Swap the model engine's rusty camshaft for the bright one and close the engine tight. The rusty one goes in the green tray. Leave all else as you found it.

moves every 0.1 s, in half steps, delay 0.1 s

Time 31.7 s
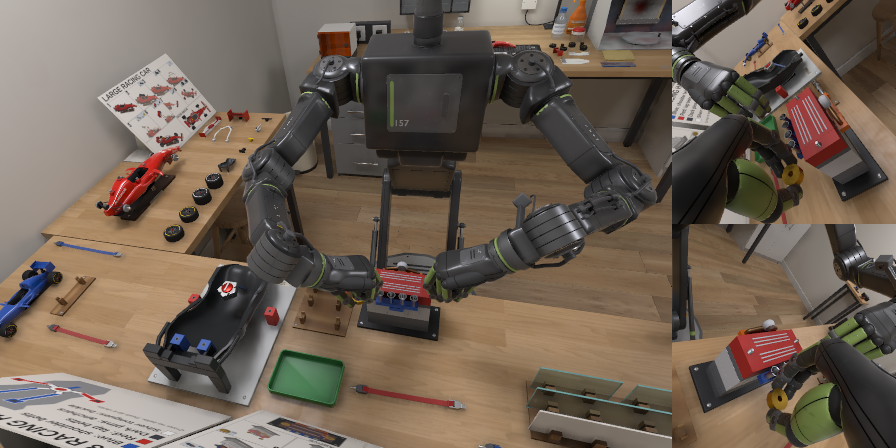C543 R493654359513599496594489531016t515531624i524563625m506561625r490543556l478542551e452617422 L537650357486599496599513491015t516469624i524437626m506442624r490457556l478458551e623628398

R490598484498526500500 L510568483502436500500
R491598486499524502500 L509570484502434500500
R493588489498518500500i499491498m500497499 L509572484504434499500
R497574495498512500500 L509572486504438501500
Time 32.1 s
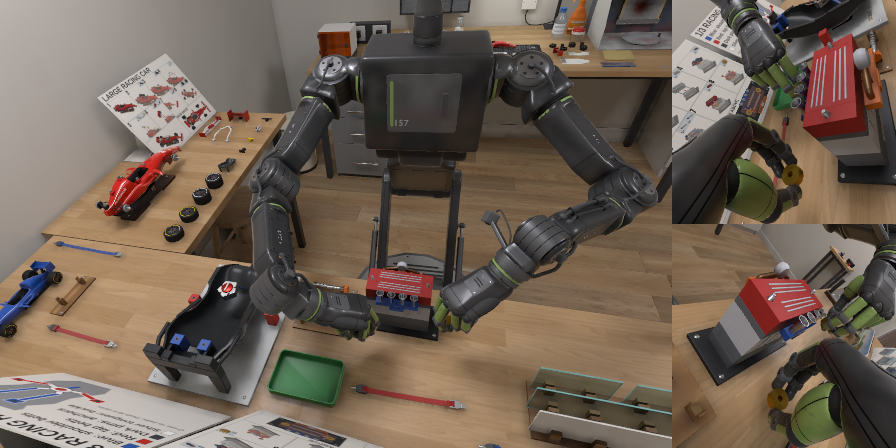C543 R490675355511599494598490515016t514531624i524563625m505560625r490543556l478542551e454625424 L539666353490599494591512539015t516469624i524437626m506442624r490457556l478458551e629635404

R500556498 L507570488502450501500
R500538502 L504566493500464500500
R501522504t503508498i498493498m500499500 L501554498500482498500
R500512502t502506499i499495499 L500540502
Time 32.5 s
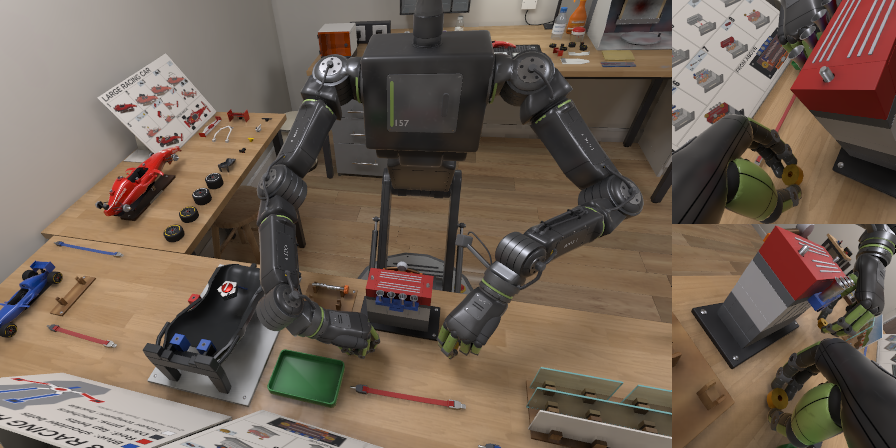C543 R490684355511599494599490513016t514531624i524563626m506561625r490543556l478542551e456629424 L541681350491599493577511563015t516469624i524437626m506442624r490457556l478458551e628642409

Rt501502500i500498500m500499500 L500524502
Rt499499500i500501500m500501500 L499514502t502489497i498508498m500501500
R499500504t499497500i500503500m500503500 Lt501496499i499503499
Rt499495500i500505500m500505500 Lt500501500i500499500m500499500
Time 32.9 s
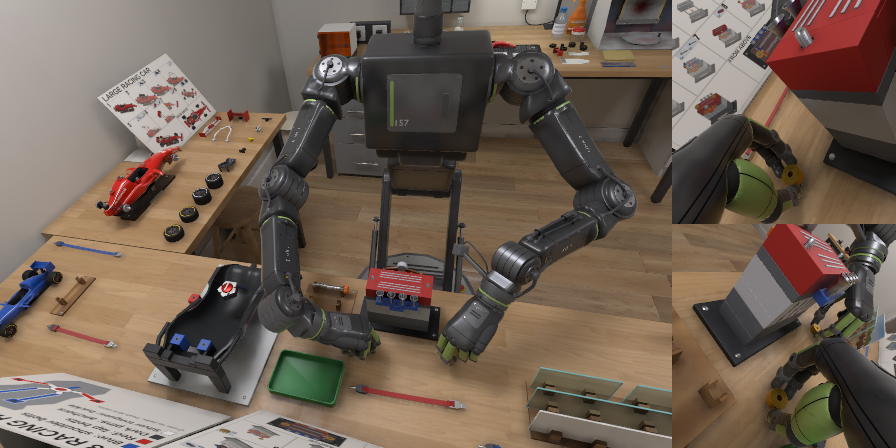C543 R490685355511599493599490513019t514530624i525566626m506562625r490543556l478542551e457629424 L541685350492599492577511563015t515469624i524437626m506441624r490457556l478458551e627644410

Rt500492500i500505499m500509499r500498503l501498503 Lt500503500i500497500m500497500
Rt501491500i499503499m500506499r500497504l501497504 Lt500505500i500496500m500495500
Rt501490501m500503500r500498507l500499503 Lt500508500i500493499m500490500r500502503l501502502
Rt501492501l500499502 Lt500508500i500496499m500492501r500501503l500501503
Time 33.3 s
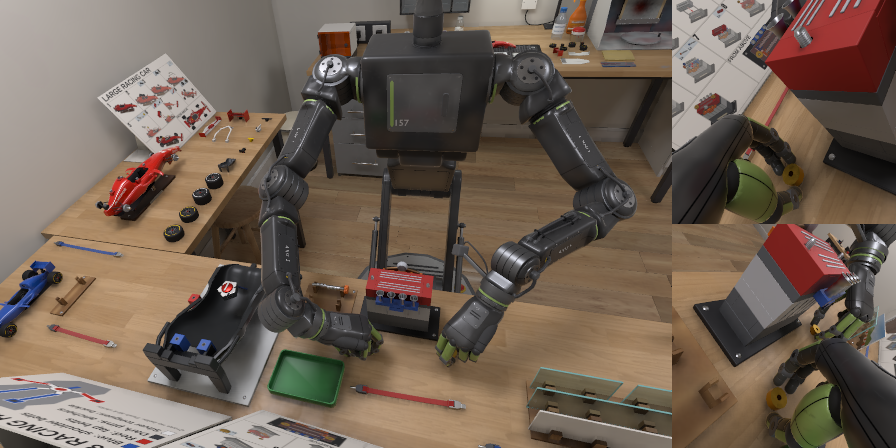C543 R490685355511599493599490513030t514525623i524570625m506570625r490540560l478540554e457629424 L540684350492599492577511563025t515473624i524432626m506436624r490457556l478459551e627644410

Rt501493501r500499503l500500502 Lt500507500r500502506l501502506
Rt501494501m501500500r500500502 Lr500501504l500501504
Rr500500502l500500502 Lr500500502
Rr500500502 Lr500500502l500500502
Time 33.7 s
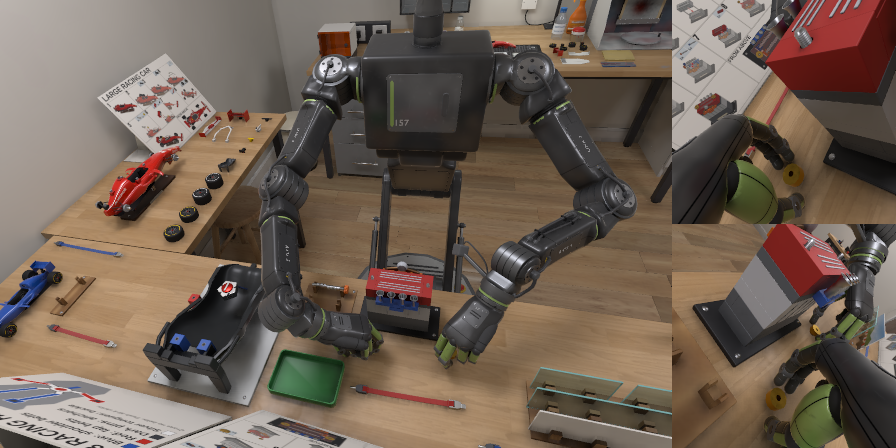C543 R490685355511599493599490513033t515522624i524570625m507570625r490540565l478540557e457629424 L541684350492599492577511563034t515479624i524430625m507431625r490459563l478461557e627644410

Rl500500502 Lt499502501
Rr500500501 Lr500500502
R499500502 L500496502t499501501r500500502l501500501
R499488502t501497501l501500501 L500484502l501500501
R499468504500502500500 L501466504501498504500t500508500i500493500m500492500
R500438508492506500500t500502500 L499448513509488514500t500518499i500481500m500480500r500501501l500500501
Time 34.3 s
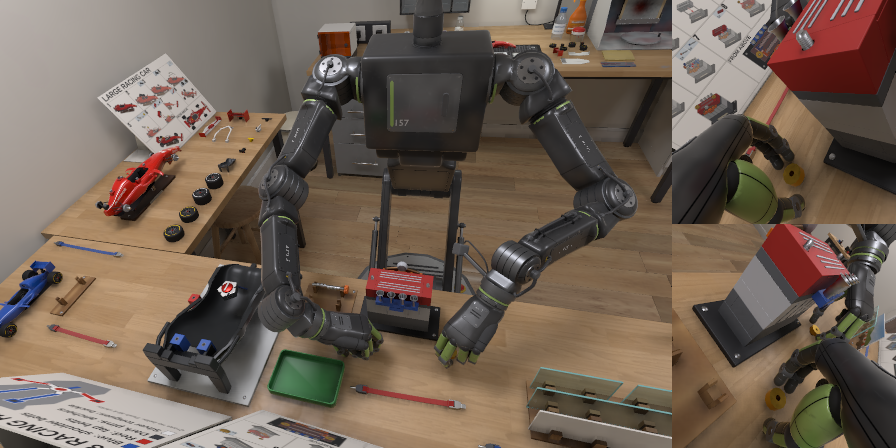C543 R490683355510599494599490512036t516519625i524570625m507570625r490540566l478540559e455628424 L541682350492599492577511563035t515480625i524430625m507430625r490459565l479461559e628643409

R500414516484512502500t499504499l500499501 L502440524520478526500t500515499
R499402523480516503500t499504499 L503440530528474533500t500509500
R500400527476520503500 L503442532530474534500
R502402534474520504500e438490549 L503446532530472534500e527500518
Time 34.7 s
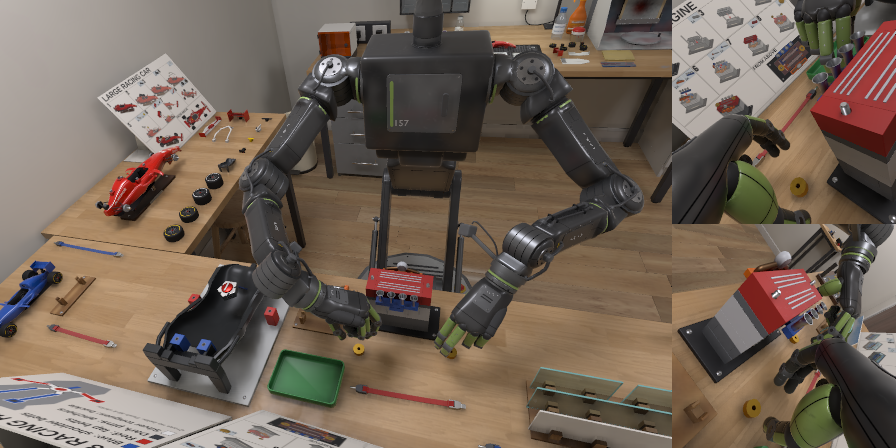C543 R490665357507598480600494504033t515522624i524570625m507570625r490540566l479539560e439626434 L540670356472596505563514576070t515496624i524411625m507411625r490460566l478461560e633643413

R502408545474520504500t500501500 L503446532529472536500
R504420563472522504500 L503446532529472536500
R504434579472522504500 L502448534531472536500
R502452590474520504500 L496452536530472534500
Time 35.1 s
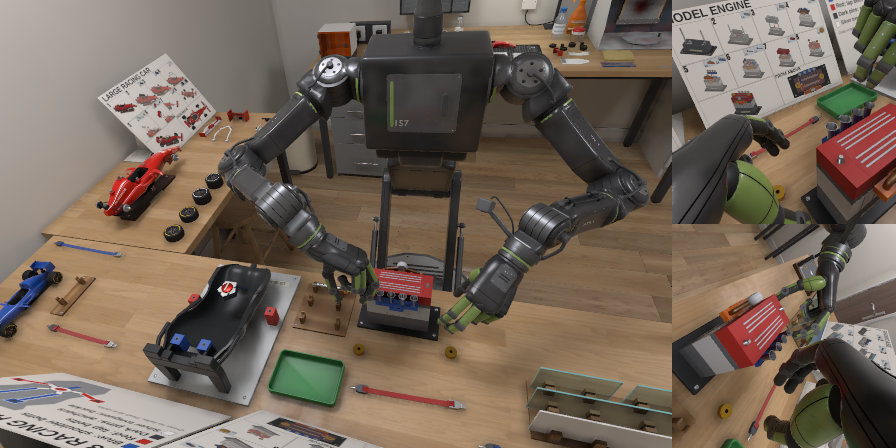C543 R490646368498592460599497488032t515523624i524570625m507570625r490540566l478539560e426623448 L540658363445582516541510590070t515496625i524411625m507411625r490460566l478461560e639644418

R502466588476518503500 L489464533526476531500
R503478567484512502500 L481488525517484521500
R504486542490508500500 L477508516509494510500
R503494520 L483510506
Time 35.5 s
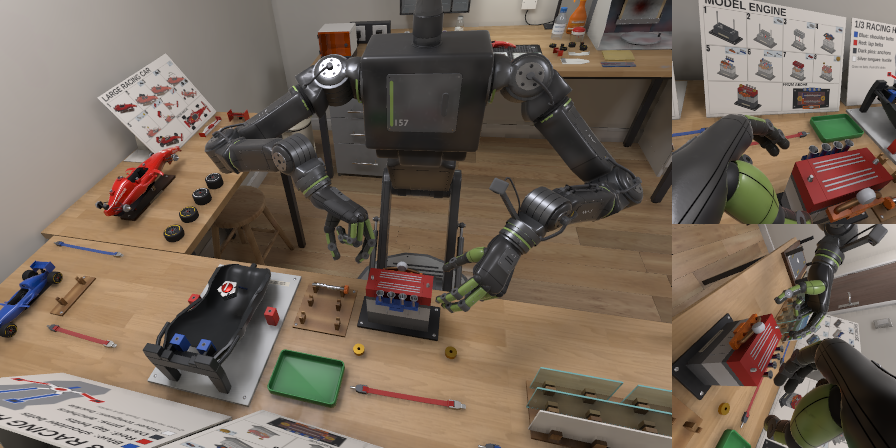C543 R490639383490584447597496477032t515523624i524570625m507570625r490540566l478539560e419621460 L536652369428567519526501597070t515496625i524411625m507411625r490460566l478461560e638649423

hold
hold
hold
hold
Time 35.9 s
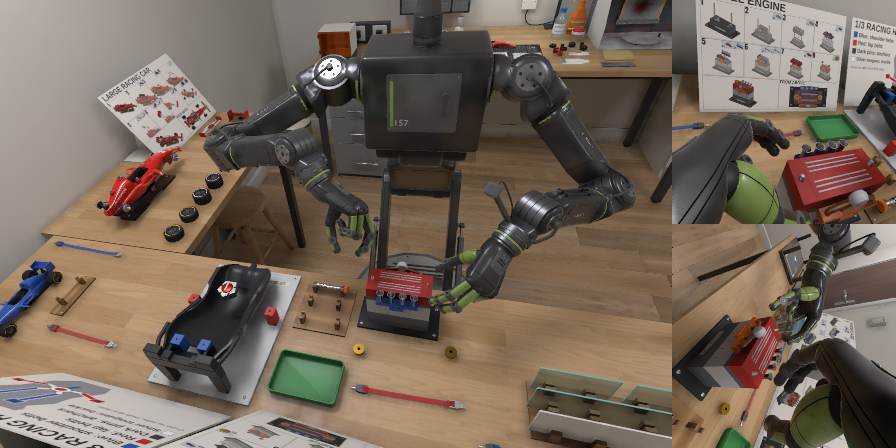C543 R491639385490583446597496476032t515523624i524570625m507570625r490540566l478539560e418621461 L535653369427566519526501596070t515496625i524411625m507411625r490460566l478461560e637649423

Rt500496501i500505502m499496498
Rt500486502i498517502m498483487
Rt500474501i494527500m499477470
Rt500470498i493528497m500481461
Rt500478497i494518497m501492466
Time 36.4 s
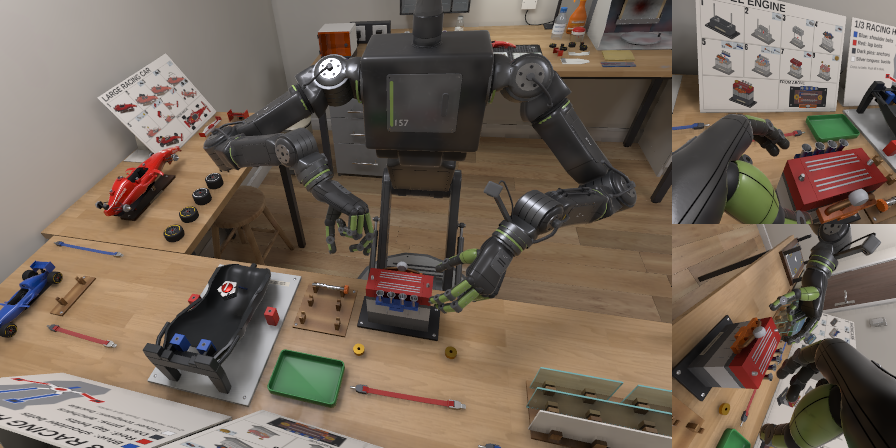C543 R491639385490584446597496476052t515504626i520593627m505548602r490540566l478539560e418621461 L535653369427566519526501596070t515496625i524411625m507411625r490460566l478461560e637649423

Ri497508498m501498484
Rm501498493
Rm500499496
L499500502
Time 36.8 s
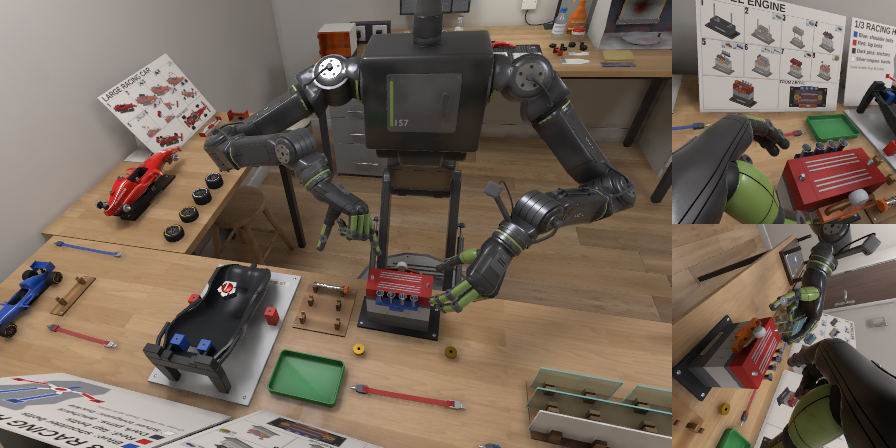C543 R491639385490584446597496476071t515488623i516605624m506543577r490540566l478539560e418621461 L535653370427566519526501596070t515496625i524411625m507411625r490460566l478461560e637649423

L493508504
L483516508500500498500
L479518509
L479518507
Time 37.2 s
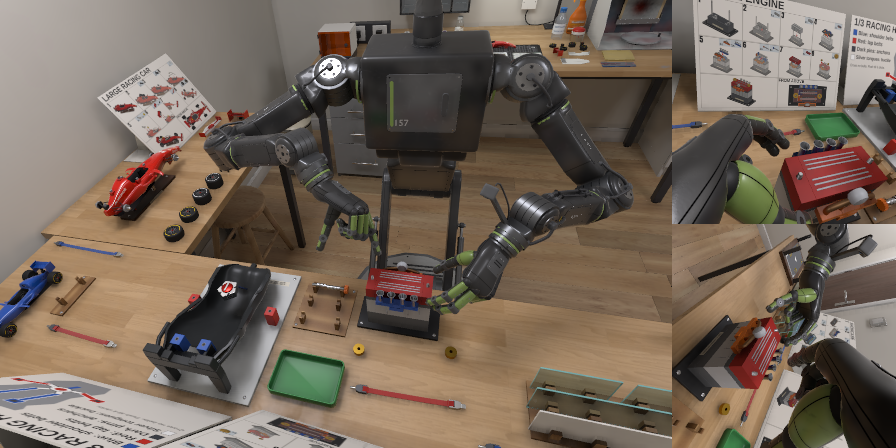C543 R491639385490584446597496476071t515488623i516605624m506543575r490540566l478539560e418621461 L532656370428567519526501596070t515496625i524411625m507411625r490460566l478461560e635652423

L489510505
hold
L500498502500500498500
Lt500496499i500506500m500505500
